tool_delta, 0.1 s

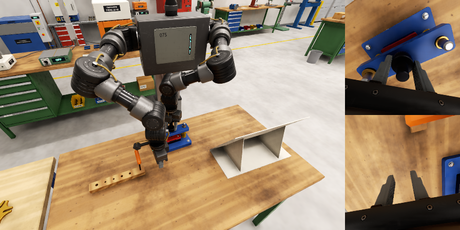R -69 642 423, 0 100 0, -37 0 93, 32. L -17 641 651, 0 100 0, 95 0 -32, 41. Base. Camera 1624, -1 64 76, 100 1 0

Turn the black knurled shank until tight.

R500500500500500500500 L499499500501499560490 B500500500
